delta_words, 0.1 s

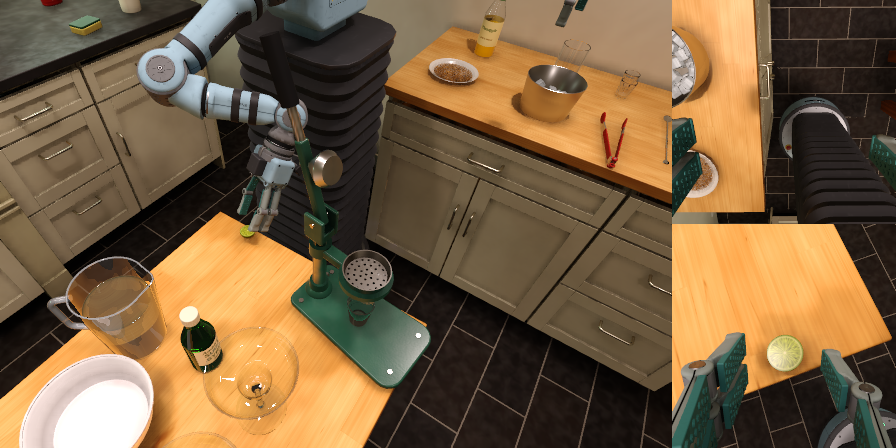R -148 648 601, -37 84 -39, -61 10 79, 58. L 544 348 974, 0 100 0, -56 0 -83, 120. Camera 702, 4 74 67, 100 -5 0

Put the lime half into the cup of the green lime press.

R left 7 down 16 near 7 tipaway 0
